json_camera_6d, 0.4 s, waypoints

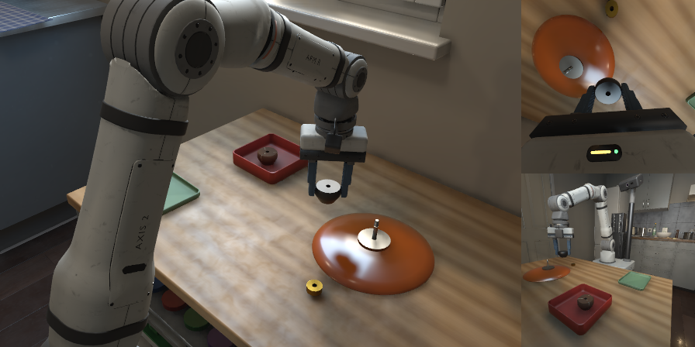R 123 28 922, -1 84 55, -100 -5 5, 48. Base. Camera 1404, 0 -84 -54
{"arm": {"position": [0.123, 0.028, 0.922], "rotation": [-0.067, 0.548, -0.834, -0.998, -0.046, 0.050], "gripper": 0.048}, "base": [0.000, 0.000, 0.000]}

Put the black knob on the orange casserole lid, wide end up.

{"arm": {"position": [0.207, 0.057, 0.903], "rotation": [-0.105, 0.545, -0.832, -0.994, -0.062, 0.084], "gripper": 0.035}, "base": [0.000, 0.000, 0.000]}
